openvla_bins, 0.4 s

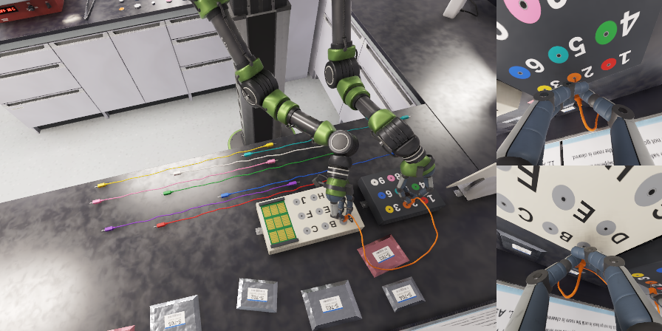R 298 159 859, 30 82 50, 63 -56 53, 0, tips 0 -5 144, 12 -3 143, -12 14 147. L 527 103 871, 15 87 47, 94 2 -34, 0, tips 0 8 144, 12 5 141, -12 -11 145. Base. Camera 920, -6 -51 -86

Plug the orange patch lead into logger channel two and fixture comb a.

128 129 128 128 128 128 0 128 132 124 128 125 125 128 124 125 128 125 123 128 128 128 0 128 128 128 128 128 128 128 128 128 128 128 128
